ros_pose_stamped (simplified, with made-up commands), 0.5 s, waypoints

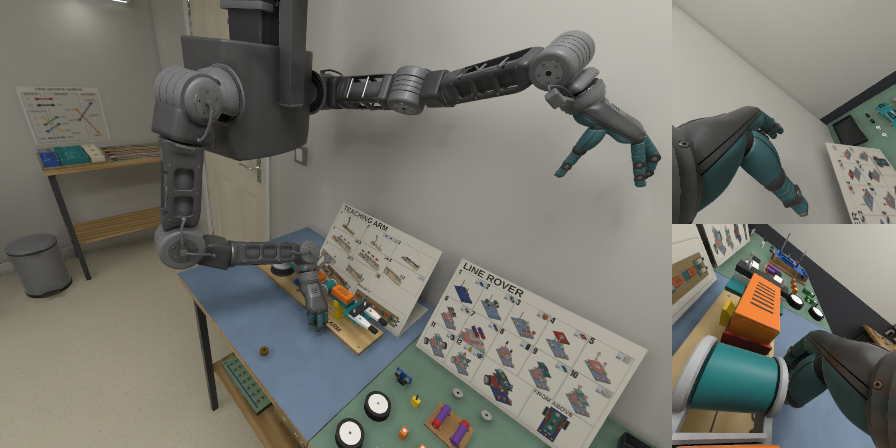R 285 -72 866, -1 -1 -100, 82 -57 0, 17, tips 15 31 124, 24 63 126, 6 64 125, -10 40 64. L 790 54 1452, 14 25 -96, -99 2 -14, 96, tips 15 12 123, 21 -106 124, 4 -106 125, -13 -107 122. Base. Camera 633 -673 1591, -41 78 -47, 85 51 10
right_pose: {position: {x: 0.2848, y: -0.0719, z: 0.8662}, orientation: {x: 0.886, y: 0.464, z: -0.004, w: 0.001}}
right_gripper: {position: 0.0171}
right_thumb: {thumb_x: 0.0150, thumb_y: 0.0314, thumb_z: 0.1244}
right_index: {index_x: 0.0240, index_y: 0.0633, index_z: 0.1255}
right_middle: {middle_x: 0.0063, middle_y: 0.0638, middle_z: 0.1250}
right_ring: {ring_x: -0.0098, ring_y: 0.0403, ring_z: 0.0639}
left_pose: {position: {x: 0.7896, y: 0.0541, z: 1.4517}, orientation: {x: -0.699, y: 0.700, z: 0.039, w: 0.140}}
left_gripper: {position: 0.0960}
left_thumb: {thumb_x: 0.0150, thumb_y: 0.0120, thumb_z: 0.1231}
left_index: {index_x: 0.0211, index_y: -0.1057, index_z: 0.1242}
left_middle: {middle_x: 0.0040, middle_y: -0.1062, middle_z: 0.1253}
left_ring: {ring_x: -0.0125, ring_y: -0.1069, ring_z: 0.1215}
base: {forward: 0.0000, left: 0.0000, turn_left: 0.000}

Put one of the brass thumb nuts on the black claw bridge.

right_pose: {position: {x: 0.2857, y: -0.0716, z: 0.9132}, orientation: {x: 0.885, y: 0.466, z: -0.006, w: 0.000}}
right_gripper: {position: 0.0013}
right_thumb: {thumb_x: 0.0161, thumb_y: 0.0459, thumb_z: 0.1197}
right_index: {index_x: 0.0225, index_y: 0.0558, index_z: 0.1231}
right_middle: {middle_x: 0.0058, middle_y: 0.0573, middle_z: 0.1225}
right_ring: {ring_x: -0.0097, ring_y: 0.0403, ring_z: 0.0594}
left_pose: {position: {x: 0.7897, y: 0.0540, z: 1.4518}, orientation: {x: -0.699, y: 0.700, z: 0.039, w: 0.140}}
left_thumb: {thumb_x: 0.0150, thumb_y: 0.0119, thumb_z: 0.1231}
left_index: {index_x: 0.0211, index_y: -0.1056, index_z: 0.1242}
base: {forward: -0.0001, left: 0.0001, turn_left: 0.000}
